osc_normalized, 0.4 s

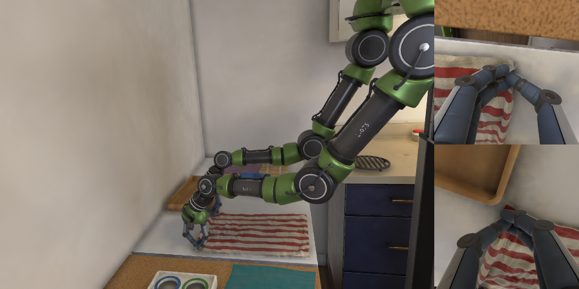R 669 -185 21, 1 0 -100, -92 -39 -1, 0, tips 0 -1 145, 12 0 145, -12 5 147. L 667 38 20, 1 0 -100, 100 0 1, 0, tips 0 7 145, 12 -5 146, -12 0 144. Base. Camera 355 928 644, 22 -94 -27, -97 -21 -9

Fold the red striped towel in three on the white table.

[-0.063, -0.003, 0.179, -0.010, -0.075, 0.014, 0.99, 0.000, 0.000, 0.000, 0.000, 0.000, 0.000, 0.000, 0.000, 0.000, -0.059, 0.001, 0.177, -0.001, -0.072, -0.002, 1.00, 0.000, 0.000, 0.000, 0.000, 0.000, 0.000, 0.000, 0.000, 0.000, 0.000, 0.000, 0.000]
